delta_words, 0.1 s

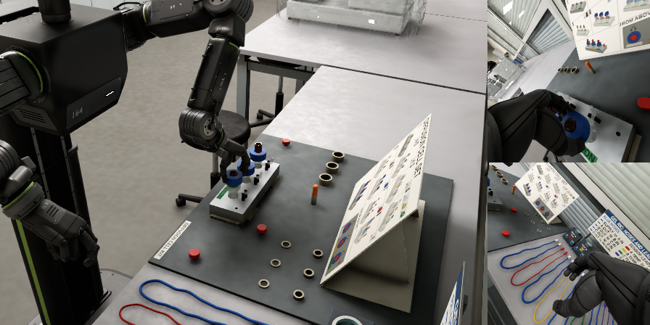R -274 577 597, 0 100 0, 99 0 -16, 42, tips 13 12 105, 20 66 105, 5 67 105, -8 33 55, -18 33 50. L -7 690 1019, 0 100 1, -76 1 -65, 40, tips 13 -10 104, 20 -63 105, 5 -62 105, -8 -36 47, -18 -35 43. Base. Camera 1602, 1 54 84, 100 -3 0

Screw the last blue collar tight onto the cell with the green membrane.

R right 0 open 1t500501500i500500500m500500500r500500499l500500500 L down 8 close 15t501478496i499511498m500511497r500500500l500500500 B500500500
